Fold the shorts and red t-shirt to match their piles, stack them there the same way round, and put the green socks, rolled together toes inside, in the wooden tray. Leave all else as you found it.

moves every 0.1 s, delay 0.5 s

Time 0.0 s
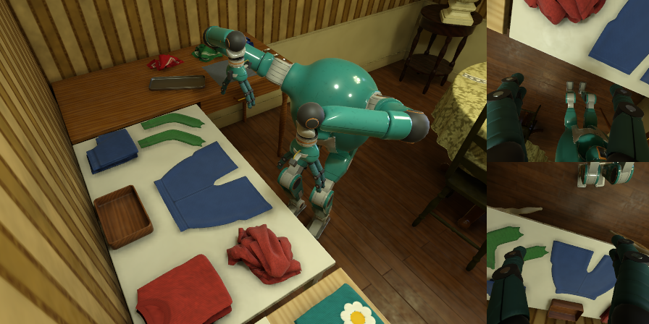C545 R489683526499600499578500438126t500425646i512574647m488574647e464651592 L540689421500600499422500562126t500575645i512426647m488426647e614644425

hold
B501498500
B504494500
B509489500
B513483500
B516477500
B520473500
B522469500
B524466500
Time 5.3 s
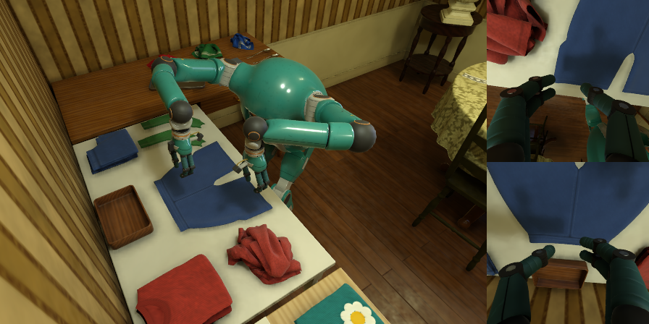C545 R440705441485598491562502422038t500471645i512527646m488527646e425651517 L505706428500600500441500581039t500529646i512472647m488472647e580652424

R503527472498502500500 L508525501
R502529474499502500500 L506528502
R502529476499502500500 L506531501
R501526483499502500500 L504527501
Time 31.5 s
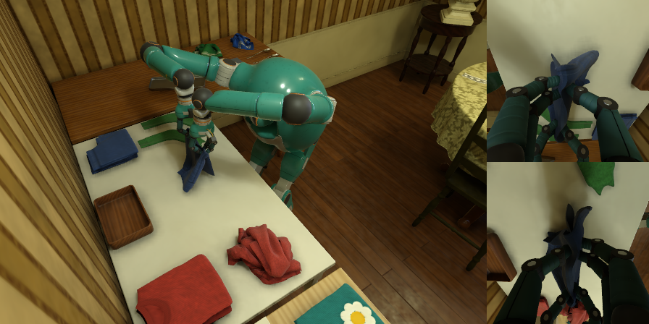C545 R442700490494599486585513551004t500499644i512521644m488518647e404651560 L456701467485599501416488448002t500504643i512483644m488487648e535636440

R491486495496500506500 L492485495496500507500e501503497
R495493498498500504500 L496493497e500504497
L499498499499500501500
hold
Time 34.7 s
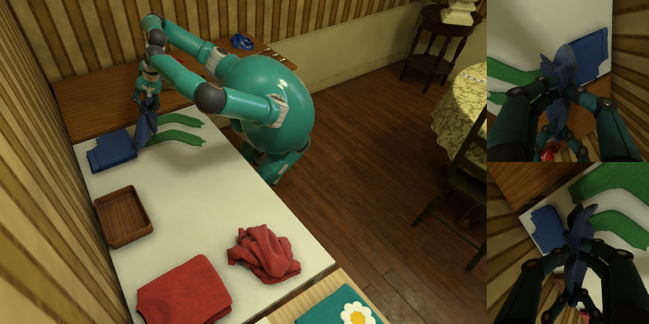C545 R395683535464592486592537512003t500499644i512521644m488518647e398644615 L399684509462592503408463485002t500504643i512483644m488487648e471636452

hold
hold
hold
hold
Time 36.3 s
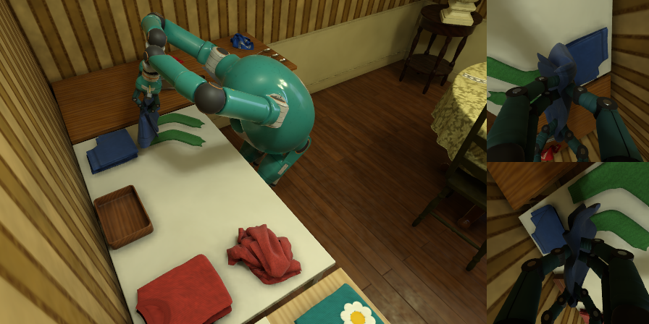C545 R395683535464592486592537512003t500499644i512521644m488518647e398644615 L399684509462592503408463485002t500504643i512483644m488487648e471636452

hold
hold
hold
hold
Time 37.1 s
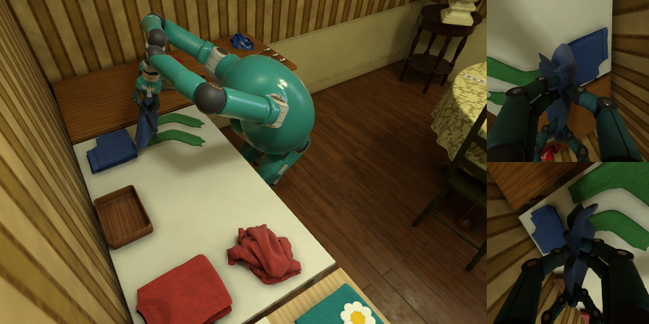C545 R395683535464592486592537512003t500499644i512521644m488518647e398644615 L399684509462592503408463485002t500504643i512483644m488487648e471636452

hold
hold
hold
hold
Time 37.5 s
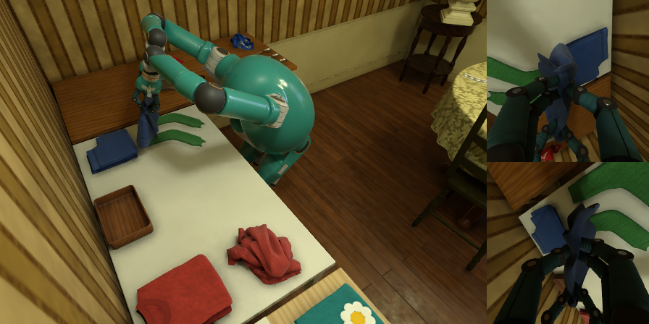C545 R395683535464592486592537512003t500499644i512521644m488518647e398644615 L399684509462592503408463485002t500504643i512483644m488487648e471636452

hold
hold
hold
hold
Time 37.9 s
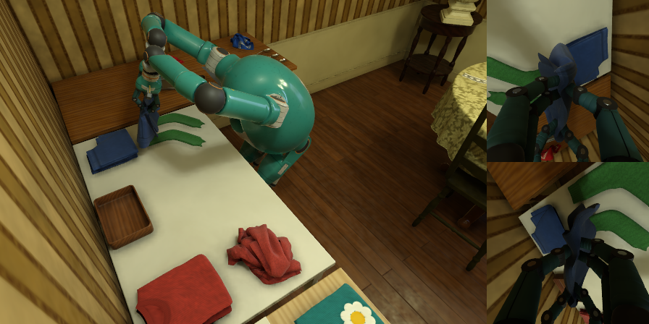C545 R395683535464592486592537512003t500499644i512521644m488518647e398644615 L399684509462592503408463485002t500504643i512483644m488487648e471636452

hold
hold
hold
hold
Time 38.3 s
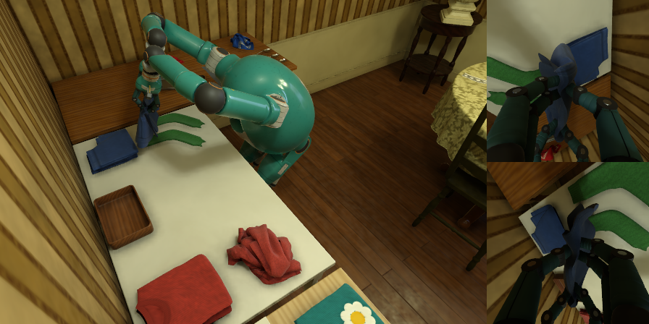C545 R395683535464592486592537512003t500499644i512521644m488518647e398644615 L399684509462592503408463485002t500504643i512483644m488487648e471636452

hold
R493500499499499501500 L494499499499499501500
R484499497498497502500 L487499497498497503500
R476499495498496503500 L481499495497496504500
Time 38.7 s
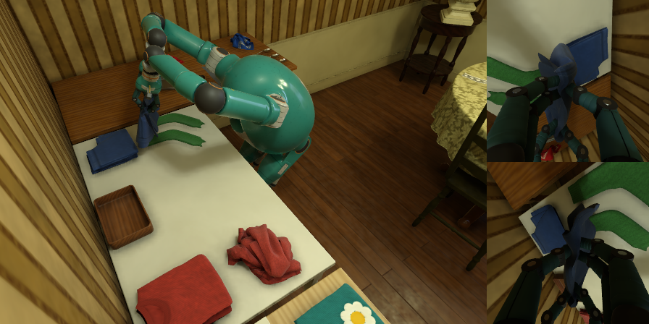C545 R395683535464592486592537512003t500499644i512521644m488518647e398644615 L399684509462592503408463485002t500504643i512483644m488487648e471636452

R472499494497495504500 L477498494497495505500
R470499493497494505500 L475498494497495505500
R469499493497494506500 L475499494496495505500
R469499493496494506500 L475499494496495506500
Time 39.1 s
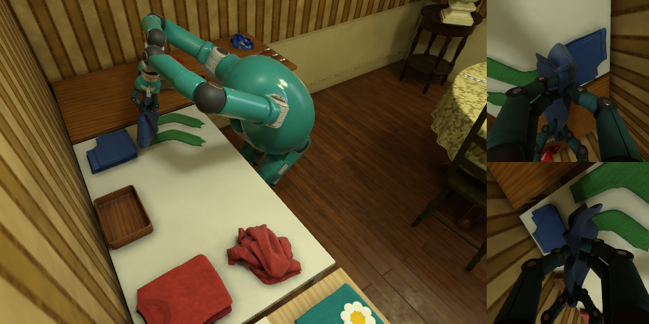C545 R392683535463592484591539514003t500499644i512521644m488518647e397645615 L396684508460592501409461484002t500504643i512483644m488487648e470636453

R470499493496494505500e500504506 L475499493496494506500
R471500492496494505500 L476499493496494506500
R470500492496494506500 L476499493496494506500
R469500492496493506500 L475500492496494506500
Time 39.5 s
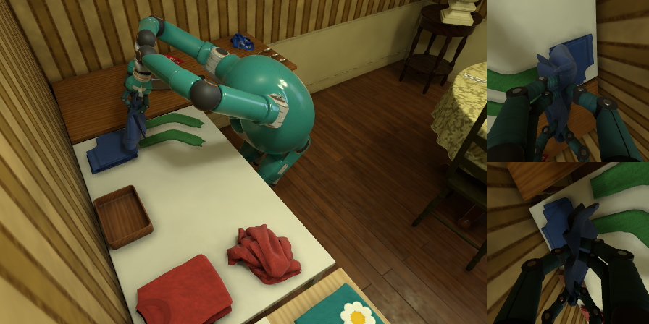C545 R379682532459588478587545520003t500499644i512521644m488518647e396649617 L385683506454589494414454479002t500504643i512483644m488487648e466636457

R470499491496493506500 L475501492495494506500
R471500490496494506500 L476500491496494507500
R471500489497495506500 L475500491497495507500
R471500489498496506500 L475500490498496506500
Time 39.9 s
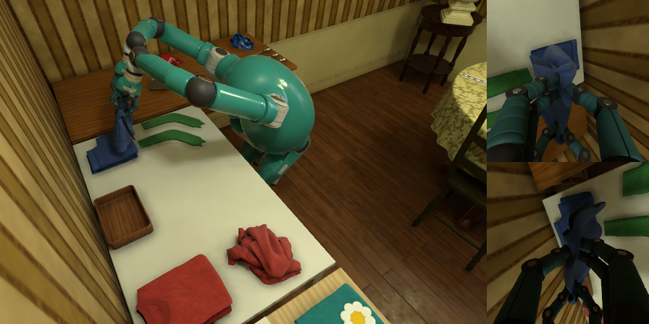C545 R366682528455584469581553525003t500499644i512521644m488518646e395651619 L375682503448584485420446475002t500504643i512483644m488487648e462637463

R471501489499497506500e497502491 L475501489499497505500
R471502488499497506500 L476502489500497505500
R472502488499498506500 L476502489500497505500
R472503488499498507500 L475502490500497506500
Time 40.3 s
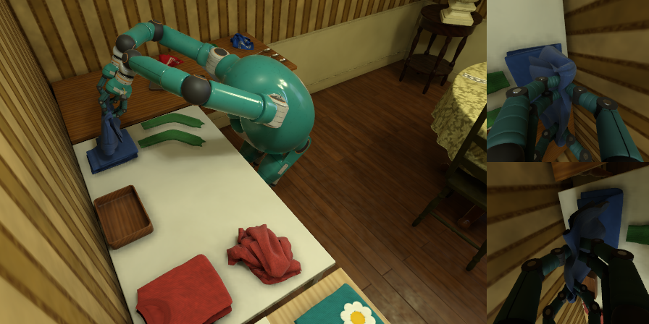C545 R353682524452578461574560529003t500499644i512521644m488518646e394655618 L363683499442578476427437472001t500503643i512483644m488487648e458640469

R472503488499497507500 L476504489500497506500
R473505487499496508500 L476506488499497507500
R475509487499497508500 L477509488499497508500
R479517489498498507500 L480516489499498507500
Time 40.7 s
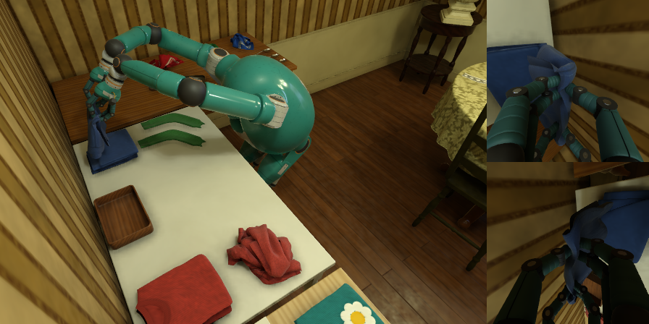C545 R340683519447574458568566532003t500499644i512521644m488517646e392656613 L353683495438574473433432469001t500503643i512483644m488487648e454645473

R486524491498499504500 L486523491498499505500e495512501
R495529496498500503500 L494529496498500503500e497509497
R502529501498500503500 L502529501498500503500
R506524504498500503500 L506524503
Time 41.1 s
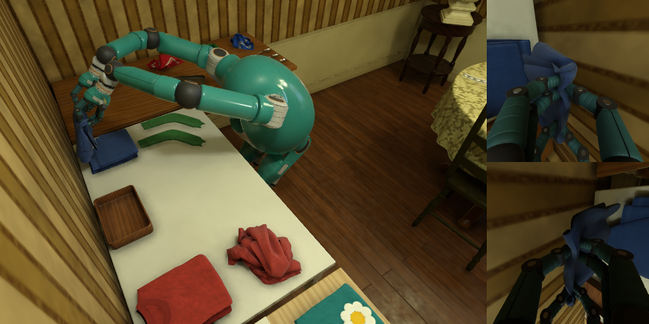C545 R328685513442568455559573534003t500499644i512521644m488517646e390660608 L342686490433567470441426466001t500503643i512484644m488487648e450651477

R507516505 L507515504499500502500
R505508503 L505507502
hold
L500500499
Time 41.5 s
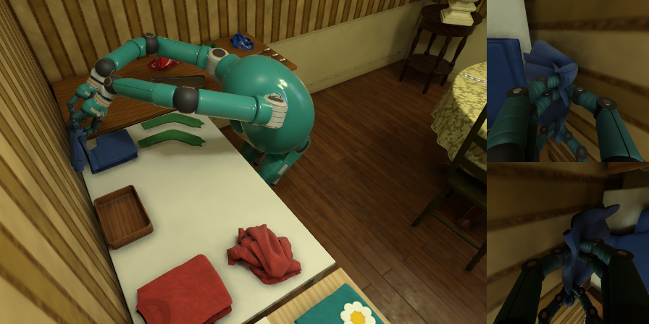C545 R325697511439563453554577533003t500499644i512521644m488517646e389665608 L339697488429563467446422468001t500503643i512484644m488487648e448655476

hold
hold
hold
hold
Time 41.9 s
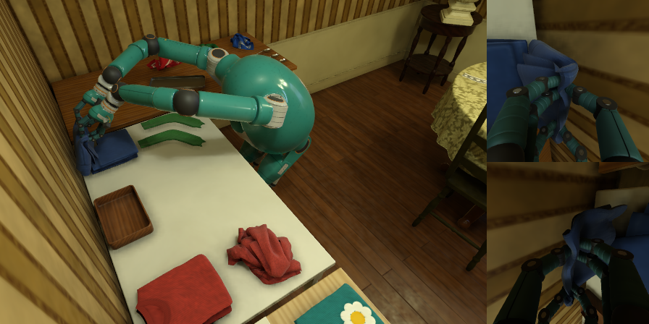C545 R327701512437562452553579532003t500499644i512521644m488517646e389667611 L340701489428561467447421469001t500503643i512484644m488487648e449655475

hold
hold
hold
hold
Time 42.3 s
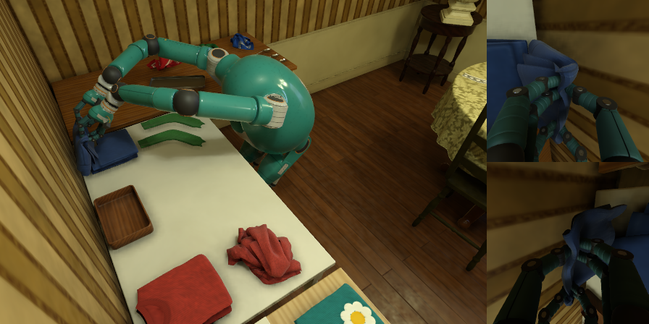C545 R327701512438562452553579532003t500499644i512521644m488517646e389667611 L340701489428561467447421469001t500503643i512484644m488487648e449655475

hold
R503505502499500501500 L503505502
R506511504499500502500 L506511504499500502500
R510516507499500502500e502503512 L510516506
R513518508499500502500 L513518507499500502500
R515518509499500503500 L515518508498499503500
R516518510498500503500 L516518508498499503500
R517517511498500502500 L516517509498500502500
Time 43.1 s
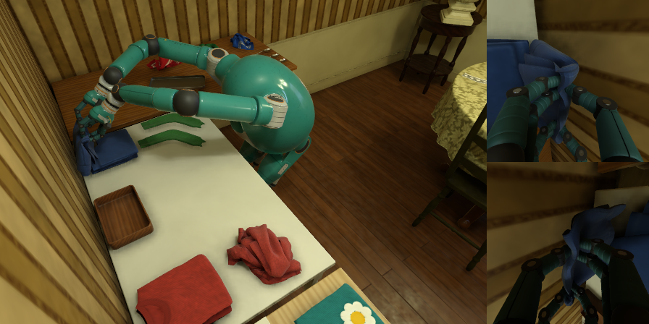C545 R328703513437560452552580531003t500499644i512521644m488517646e389668612 L342704490427560467448420469001t500503643i512484644m488487648e449655474

R517515511499500502500 L517515509499500502500
R518514511499500502500 L518515510499500502500e500498501
R518514511 L518514510
R518513512499500501500 L518513511499499501500
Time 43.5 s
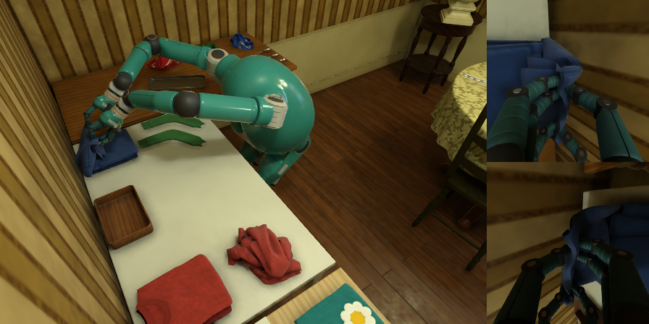C545 R334711517434557450549582529003t500499644i512521644m488517646e390671618 L348711494425557465451418471000t500503643i512484644m488487648e450656472

R518513512499500502500 L519513511498499502500
R518513512 L519513511
R519512512500500501500 L518512511499500501500
R519511513499500502500 L519511511499500501500e498500506
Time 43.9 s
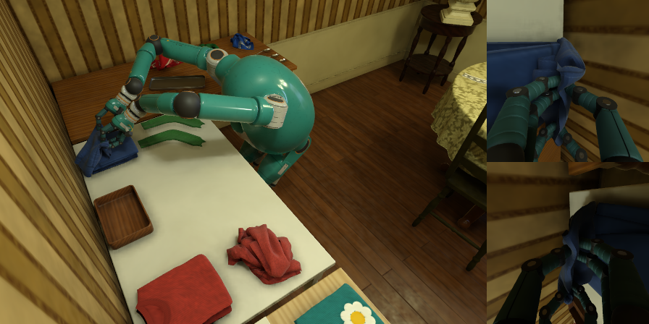C545 R341717521433554449547584528003t500499644i512521644m488517646e391674624 L355718498424554465453416472000t500503643i512484644m488487648e450655471

R519511512 L519511511499500501500
R515509510 L515508509499500501500
R512508508500500500500t500526482i500486495m500474489 L511506506
L506503503
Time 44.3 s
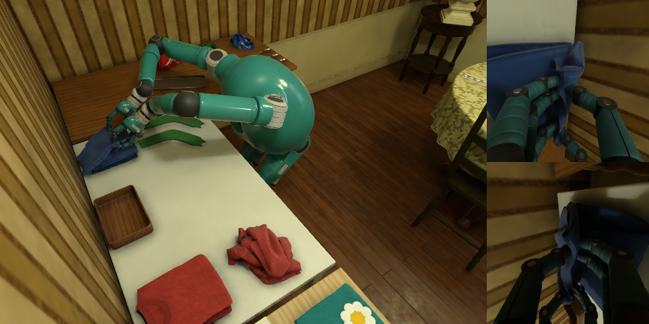C545 R350722526432552449545585527003t500499644i512521644m488517646e393676629 L363723503422552464456414473000t500503643i512484644m488487648e449656472

R503505502
R501505501
L499500500
hold
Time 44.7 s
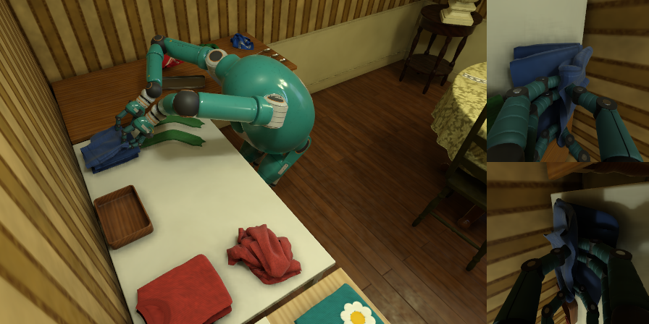C545 R356725530430549448542587525002t500498644i512518644m488517647e394677633 L370726507422550463457414474000t500503643i512484644m488487648e449656474

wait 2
R502503502 L502499501
R504502503 L504499502
R505501504 L505498503
R505500504 L504498503
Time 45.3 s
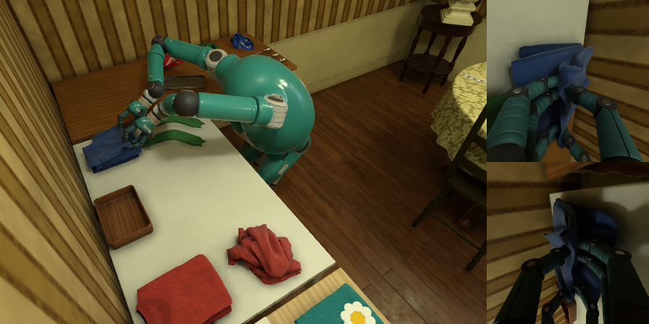C545 R357725530430549448543587525002t500498644i512518644m488517647e395677633 L371727507422550463457414474000t500503643i512484644m488487648e448656474

L503499502
R501501501t500527482
hold
hold
R500500501t500523485i500488496m500477491 L500499500t500481487i500512495m500525488
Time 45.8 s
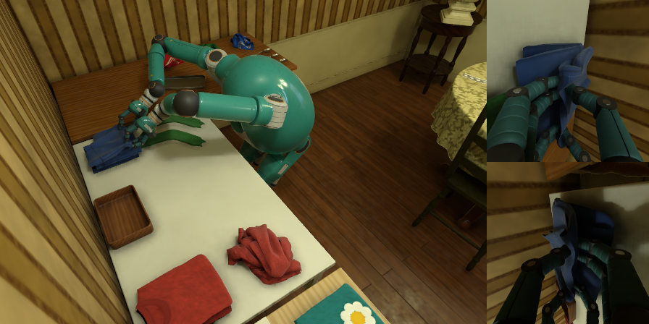C545 R358725531431550448543587526003t500498644i512519644m488517647e395677634 L372726508422550463457414474000t500503643i512484644m488487648e449656474

R500499501t500503495i500497499m500491496 L500498500t500499497i500502499m500508495
R500499500t500479501i500508502m500507500 L501497500t500521502i500490502m500489499
R500498500t500475501i500511502m500514500 L501497500t500528502i500486502m500482499
R501497500t500471501i500513502m500517500 L500497500t500529503i500485503m500480500
R501498500t500483500i500513501m500510500 L500498500t500515501i500492501m500488500
